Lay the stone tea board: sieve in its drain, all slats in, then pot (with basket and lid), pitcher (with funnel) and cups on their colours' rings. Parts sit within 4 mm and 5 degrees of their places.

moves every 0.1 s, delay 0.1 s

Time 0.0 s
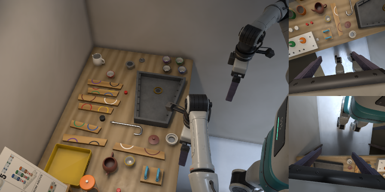C551 R589715435500600500465500406128e639660490 L540730373500600500535500594128e543676299

hold
R500503500 L500503500
R500509500e500509500 L500510500e500509500
R500518500e500518500 L500518500e500518500
R500523500e500522500 L500523500e500523500
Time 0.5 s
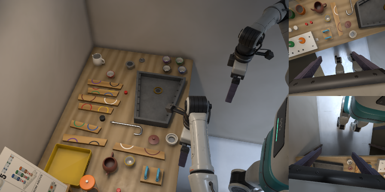C551 R590719435500600500465500406128e639661490 L540733373500600500535500594128e543678299

R500525500e500523501 L500525500e500523500
R500524500e500523501 L500524500e500522500
R500520500e500521500 L500520500e500521500
R500513500e500518499 L500513500e501517501
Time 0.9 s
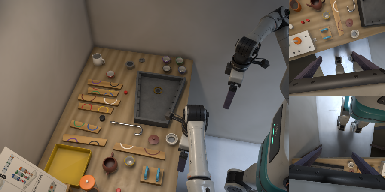C551 R590729435500600500465500406128e639672490 L539744373500600500535500594128e542688299

R500505500e500509499
L500500500
hold
hold
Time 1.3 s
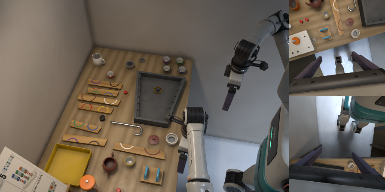C551 R590731435500600500465500406128e639676490 L540746373500600500535500594128e543692299

hold
B502500501
B510500510
B525501525
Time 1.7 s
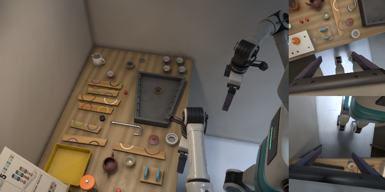C551 R589731435500600500466500406128e639676490 L539746373500600500535500594128e542692299

R497501500 B540501539
L497502499 B550502547
B551502549
R500500499 B545502544
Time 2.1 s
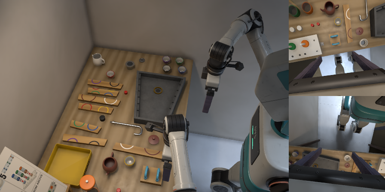C551 R563732432500600500478500403128e610676493 L521746365500600500523500597128e535692293

B533501533
B517501517
R503499501 L502499501 B505500500
B504500485
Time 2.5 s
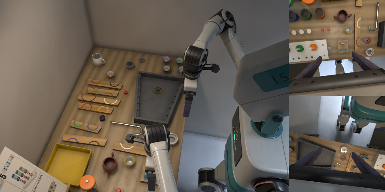C551 R545732428501600500486500401128e582676493 L509746357500600500514500599128e528692286

B510500472
R498501501 L498501501 B517499460
R499501501 L498501501 B522499449
L500500502 B526499440
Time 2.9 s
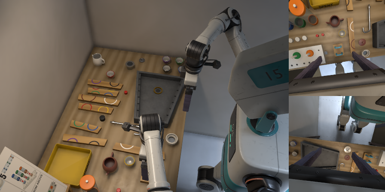C551 R546732436500600500476500403128e588676496 L503746370500600500524500597128e518692294

B529498433
B531498429
B532498428
B531498429
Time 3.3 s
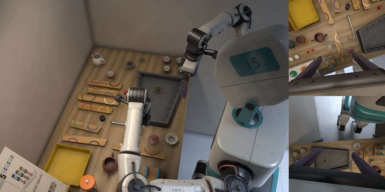C551 R549732454500600500456500410128e602676503 L493746398500600500544500590128e492692320

B529498432
B526498438
B522499447
B518499458
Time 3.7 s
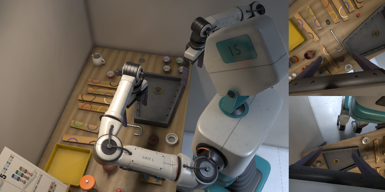C551 R555732470500600500439500421128e618676507 L489746426500600500561500579128e472692351

B513500470
L500500499 B507500483
hold
R500499499 L500499498
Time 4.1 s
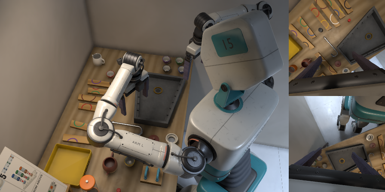C551 R558732475500600500433500426128e625676508 L489746437500600500567500574128e464692367

hold
R499500500
hold
hold
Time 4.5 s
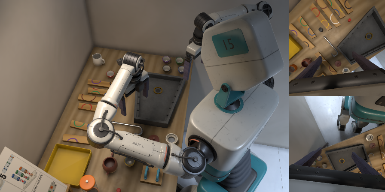C551 R558731475500600500433500426128e625676508 L489746436500600500567500574128e464692366

R494504507
R486509516501501501460
R478515526502503502460
R472518533503504503460e489507504
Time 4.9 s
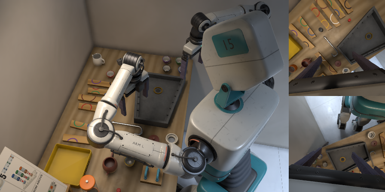C551 R554734480499600501432500427128e623678509 L489746436500600500567500574128e464692367

R468521537503505503500e487507504
R466521538504506504500e485508504
R466521539505507505460e484509503
R466521539505507505460e484510503
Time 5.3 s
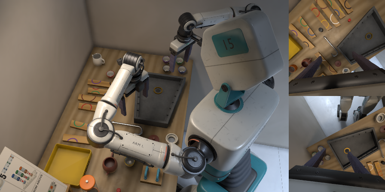C551 R540743496495600505426500433088e617681510 L489746436500600500567500574128e464692367

R466521539506507505460e482508502
R466521539506507505460e480508501
R466521540506507505460e478509500
R466522540506507505467e477510499
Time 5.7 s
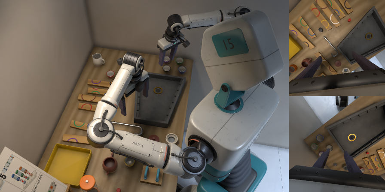C551 R526753513490599514419500441050e608685511 L489746436500600500567500574128e464692367

R466522539506507505500
R466521539506507504500
R467521539506507504500
R467522539505506504500
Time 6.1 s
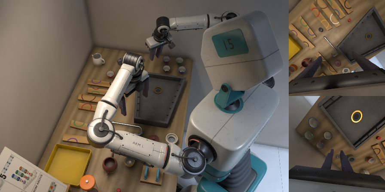C551 R511763531487597523413500450028e596690510 L489746436500600500567500574128e464692367

R468523538505505503500
R470522535505504503500
R477519526503503502500
R485514517
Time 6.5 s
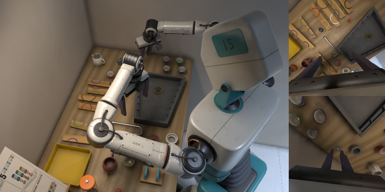C551 R498773547486595529410500456028e581700506 L489746436500600500567500574128e464692367

R492507509502500501500
R496502503
R499500501
hold
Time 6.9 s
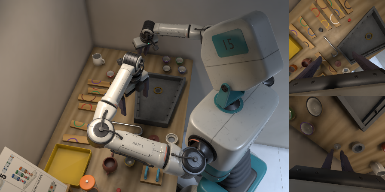C551 R495776550486594531410500457028e575704503 L489746436500600500567500574128e464692367

hold
hold
R500510500
R500519500
R500520500
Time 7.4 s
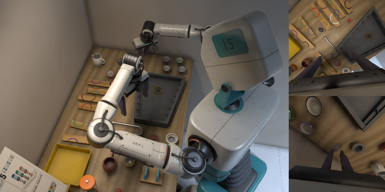C551 R495777550485594531410500457028e575705504 L489746436500600500567500574128e464692367

R499514500500501501500
R500508499
R500504500500500500500
hold
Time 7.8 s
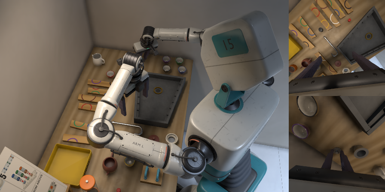C551 R495784550485594531409500458028e575708504 L489746436500600500567500574128e464692367

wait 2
R500499500500500500480
hold
R500500500
hold
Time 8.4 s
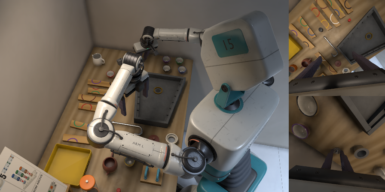C551 R495784550485594531409500458028e575708504 L489746436500600500567500574128e464692367

hold
hold
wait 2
R500492499
R502484496
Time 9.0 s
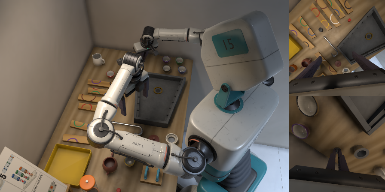C551 R495784550486594531409500457011e575708504 L489746436500600500567500574128e464692367

R506478484
R510477472500499500500
R514480462e523474508
R517485456499499500500e522477507
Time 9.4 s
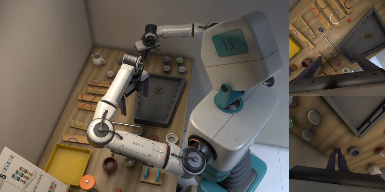C551 R498774541485594531410500457011e581701506 L489746436500600500567500574128e464692367

R518489454499498499500e519482505
R518492453e515484502
R518495452499499499500e511485500
R517497452499499500500
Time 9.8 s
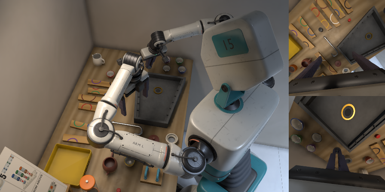C551 R506770520484594531411500455011e589692508 L489746436500600500567500574128e464692367

R517498452499498500500
R517501453
R517506455500499499500
R515511458
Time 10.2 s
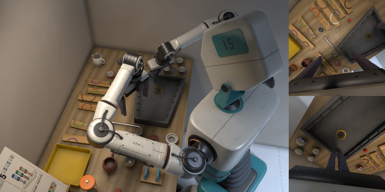C551 R513769500483594531412499453011e592687508 L489746436500600500567500574128e464692367

R510515471
R505517485499499499500
R502512495
R501505499499500500500
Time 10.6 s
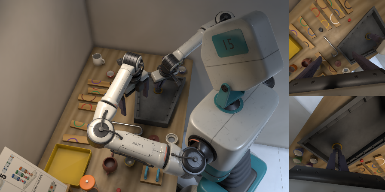C551 R517776489483594530412500452011e589688507 L489746436500600500567500574128e464692367

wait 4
R500500500
hold
hold
R500506500
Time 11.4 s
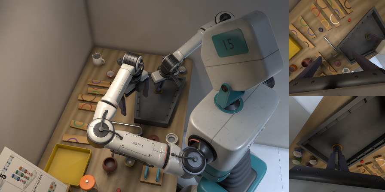C551 R517776489483594530412500452011e589689507 L489746436500600500567500574128e464692367

R500512500
R500512500
R500508500
R500504500
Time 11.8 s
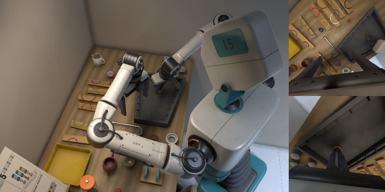C551 R517781489483594530412500452011e588691507 L489746436500600500567500574128e464692367

R500502500500500500511
hold
hold
hold
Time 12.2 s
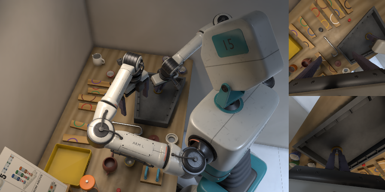C551 R517781489484594530412500452022e587691507 L489746436500600500567500574128e464692367

hold
hold
R500492500e501492498 L493503497500499500500
R502483501 L484508494500497500460
R512477506498500499500 L474513489500494500460
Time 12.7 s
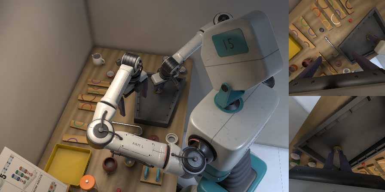C551 R517779489483594530412500452022e588690507 L487747435500600500566500575128e464692366

R525475514496500497500 L465516486500492500460
R534475519494500496500 L461517485500490500500
R539478521492500496500 L459518484500488500460
R541481523491500495500 L459519484500487501460
